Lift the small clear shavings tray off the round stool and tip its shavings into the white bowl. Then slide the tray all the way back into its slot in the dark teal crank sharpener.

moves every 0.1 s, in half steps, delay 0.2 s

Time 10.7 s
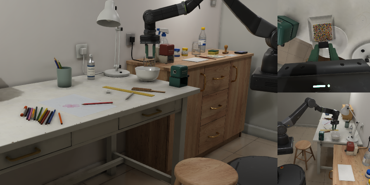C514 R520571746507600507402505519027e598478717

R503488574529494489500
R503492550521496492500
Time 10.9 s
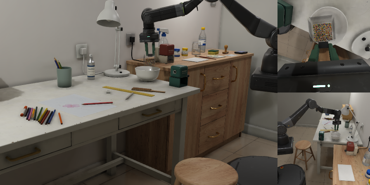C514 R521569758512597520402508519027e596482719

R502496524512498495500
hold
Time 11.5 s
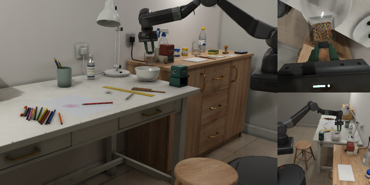C514 R521568767516593533402511518027e595485720

hold
hold
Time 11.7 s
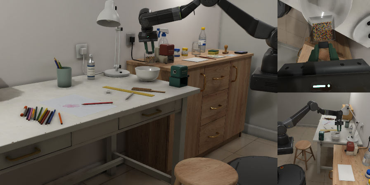C514 R521568767516593533402511518027e595485720

hold
hold
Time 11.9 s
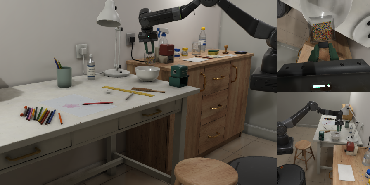C514 R521568767516593533402511518027e595485720

R502496500506498497500
R500492500514494495500
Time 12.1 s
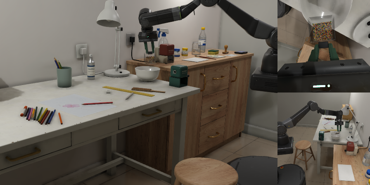C514 R521568767516593532402511518027e595485720

R496490498521492492500
R494488497527490489500
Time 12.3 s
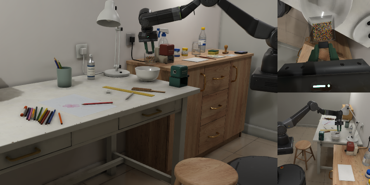C514 R521567767517593534402511518027e594485720

R491488495533490487500
R491488493535488486500
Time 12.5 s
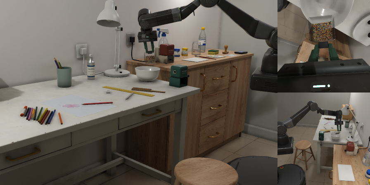C514 R520566767519589541402513516027e593487718

R491488491535488488500
R493488489533490491500
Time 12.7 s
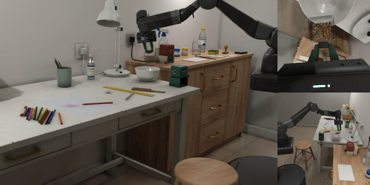C514 R519565766521583552402516514027e592489714

R493490487533490491500
R490492485535488488500
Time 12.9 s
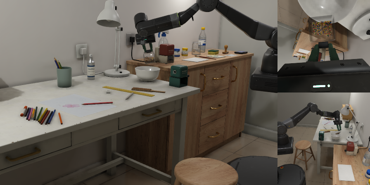C514 R518564765522574563403519512027e590492711

R492492483535488490500
R494496481535490490500
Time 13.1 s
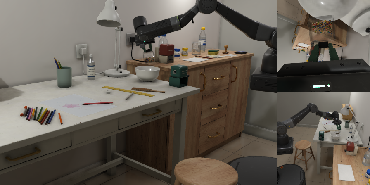C514 R516563763522562575403522510027e588497706

R494498481535490492500
R496502480535490492500
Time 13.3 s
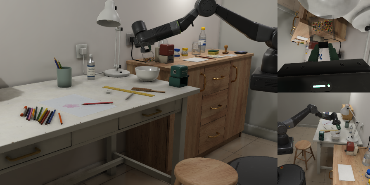C514 R515563761521554582403524509027e588498705

R500502478536490494500
R502504480536490494500
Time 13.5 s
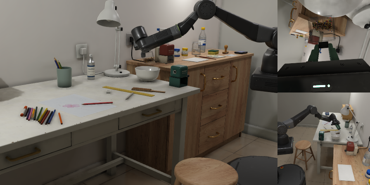C514 R514563759519539590404526509027e586504701

R504502479536490496500
R504502479536488500500
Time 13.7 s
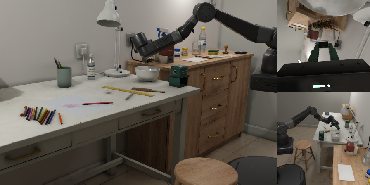C514 R514563756516526595404527509027e585507699

R506498479536488502500
R508494479535488505500
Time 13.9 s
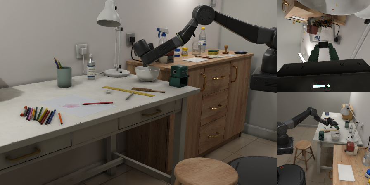C514 R514563754512513598404527509027e584510698

R508486477533488507500
R508482475533486509500
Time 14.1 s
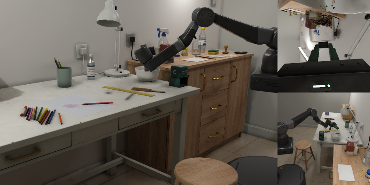C514 R514563751508499600403525508027e584512697

R506480475531486511500
R506478477527486513500
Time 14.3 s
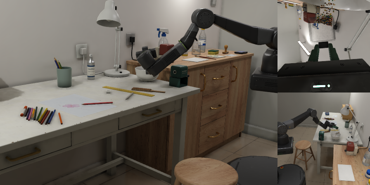C514 R515562749504490599403522506027e584512697

R504480481519488510500
R503484486513492507500
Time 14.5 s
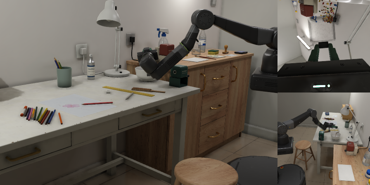C514 R515560746498476597401517502027e584514697

R503490492507496505500
hold
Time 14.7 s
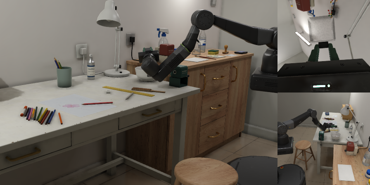C514 R515558744495470595401513499027e584513697

hold
R502498502500500500500
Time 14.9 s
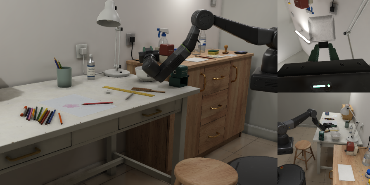C514 R515558743495468595401512498027e584514697

hold
hold
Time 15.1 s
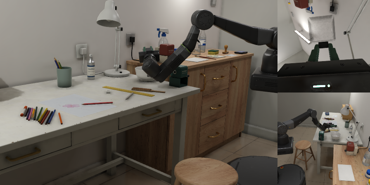C514 R516558743495468595401512498027e584514697

hold
R499498494499500488500
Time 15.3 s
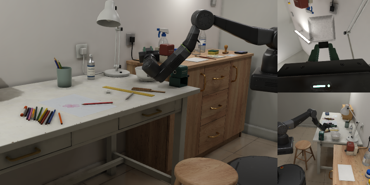C514 R515558743495468595401512498027e584514697

R497498486498500476500
R494498477496498464500
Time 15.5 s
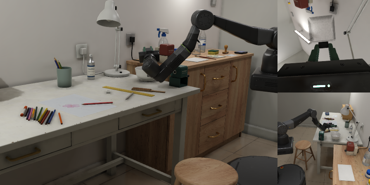C514 R515558743495468595401512498027e584514697

R493498473495496454500
R493496471497494450500
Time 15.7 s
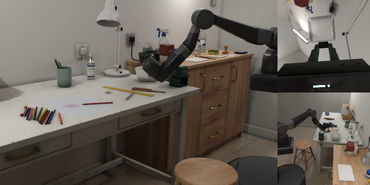C514 R515558741491470595403524498027e584511695

R495496468497492448500
R499496468499490446500
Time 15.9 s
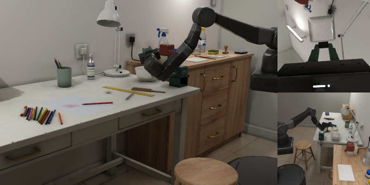C514 R514558738486473595407537496027e585509694

R503496472499488446500
R507496473501488446500
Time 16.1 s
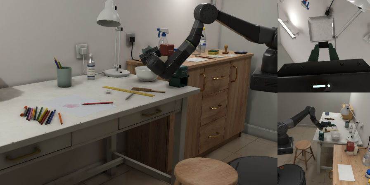C514 R513558734476479595419558492027e588502690

R509498471501486446500
R515500472503486447500
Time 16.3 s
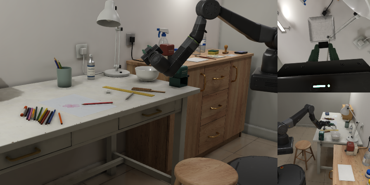C514 R513557731468485593433574489027e590496689

R519500474505484447500
R524504475505484447500
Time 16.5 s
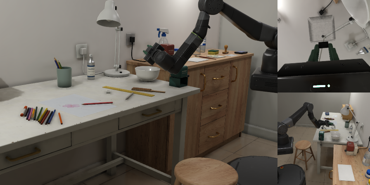C514 R514557727460492591450586486027e593490688

R528506477507484449500
R534508476507482449500
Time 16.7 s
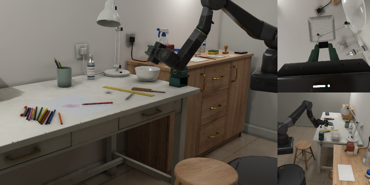C514 R516558725454498589469594486027e596485687

R538508478509482449500
R542508478511480449500
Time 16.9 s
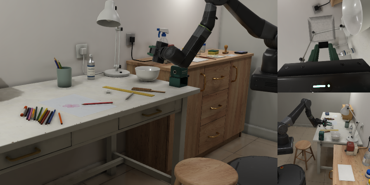C514 R518559723450503586484598487027e597482687

R544510475511480451500
R549508471511478451500
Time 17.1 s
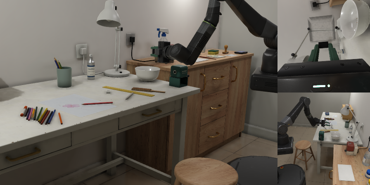C514 R522560720445511583504599489027e601477686

R555506468511476453500
R561502468511474455500
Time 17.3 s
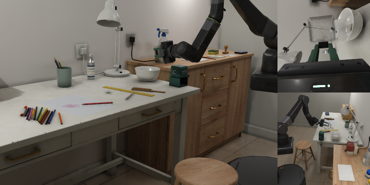C514 R528561716441520578528596496027e606470685

R565500465513472454500
R570500461514470456500
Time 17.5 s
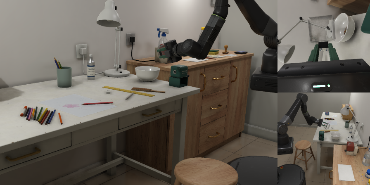C514 R532562714438526574541591502027e609467685

R574498456514468456500
R580498458514468458500
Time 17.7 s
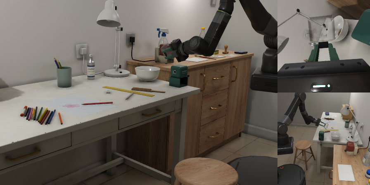C514 R541562709435535568558580514027e616459684

R582500460514466458500
R585506465514466458500
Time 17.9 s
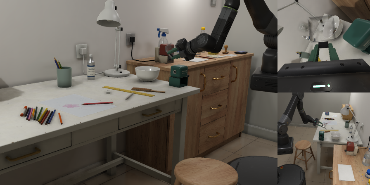C514 R549562704434542562568569526027e623454683

R585512469514466460500
R582522478512466459500
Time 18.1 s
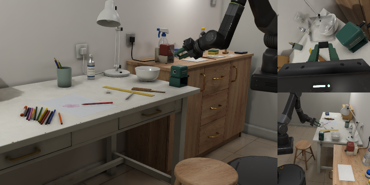C514 R556562700433547557572560536027e626451683

R579534484512466457500
R574550493508470455500
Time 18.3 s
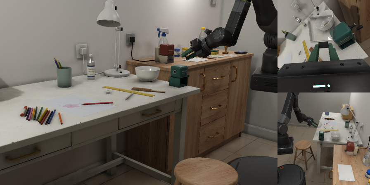C514 R567564696434556550575543551027e634446683

R564564502505474453500
R549578511501478454500
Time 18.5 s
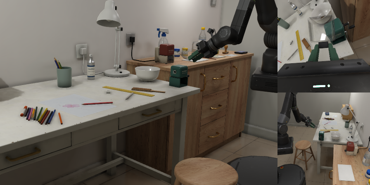C514 R575569694438565544573528562027e636445684

R536584516498484458500
R522570516497492468500
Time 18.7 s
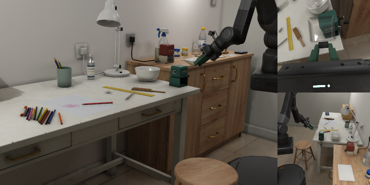C514 R580574694444572541572517567027e635445684

R511548513498498478500
R505522508
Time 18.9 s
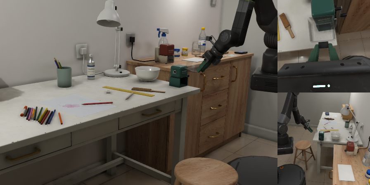C514 R585585696456582537569504573027e627450686

R502506504
hold
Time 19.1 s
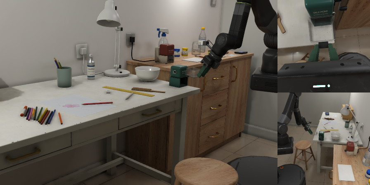C514 R586590698462585536569500573027e625452686

hold
R500510500496500496500
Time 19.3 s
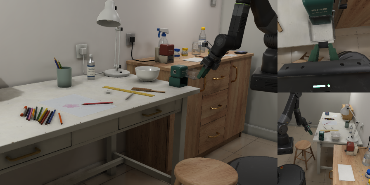C514 R586590698462585536569500573027e625452686

R500524500493500493500
R498538502491498491500
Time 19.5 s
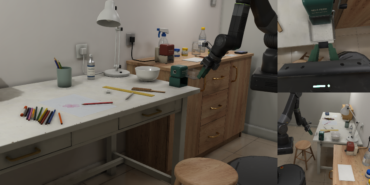C514 R586590698462585536569500573027e624452686

R496542504491498491500
R491536507491500491500
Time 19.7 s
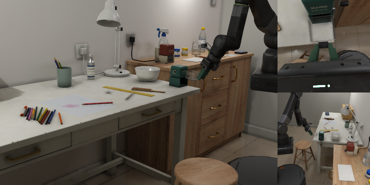C514 R585594698465587533569500573027e621455687

R487528509493500493500
R489516511496500496500
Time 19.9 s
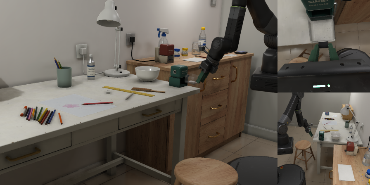C514 R585597698467589531568500573027e618456689

R489504509
R491500509
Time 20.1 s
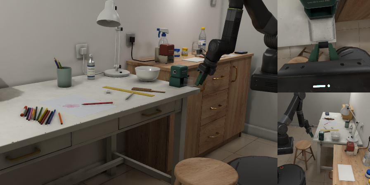C514 R584601699470591528568500573027e615458690

R491500511
R491498513
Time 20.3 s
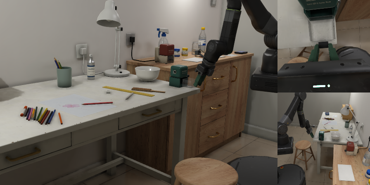C514 R582601700470591528568500573027e614459692

R489498513
R484498516
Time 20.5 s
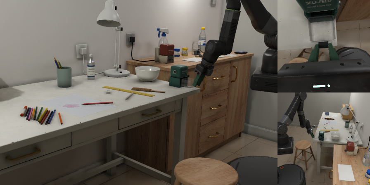C514 R581602701470591528568500573027e614459693

R476498523
R471498529
